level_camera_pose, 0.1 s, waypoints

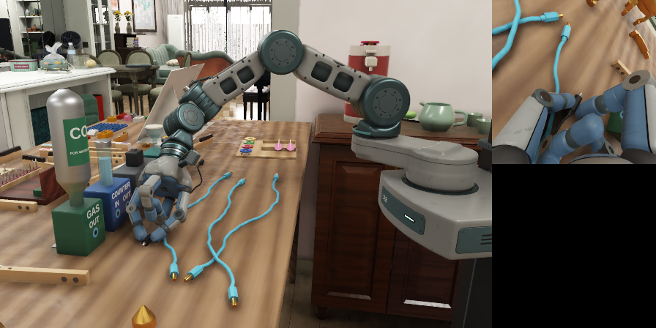R -179 363 737, -16 67 -72, -98 -2 20, 8, tips 0 -11 157, 21 0 125, 0 16 159, 24 0 98. Base. Camera 380, 0 29 96, 100 0 0
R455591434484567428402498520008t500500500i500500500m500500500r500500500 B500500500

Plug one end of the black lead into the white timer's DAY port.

R455593434484568428402498520000t500501496i500500501m500488494
